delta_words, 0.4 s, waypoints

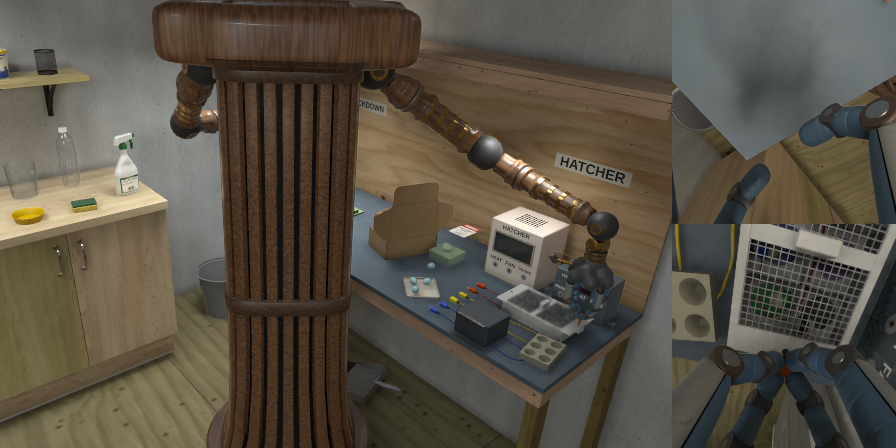R 762 929 1446, 0 100 0, 99 0 14, 10, tips 0 -14 178, 16 0 178, 0 16 178, -14 0 178. L -255 839 2323, 1 100 0, 78 0 -62, 46, tips 0 32 163, 144 0 159, 0 -33 163, -146 0 157. Base. Camera 1858, 1 42 91, 100 -3 0

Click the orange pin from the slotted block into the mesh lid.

R down 9 close 10t500514492i480499488m500479487r520500488 L right 0 tipaway 0t500500500i503500497m500500500r500500501 B500500500
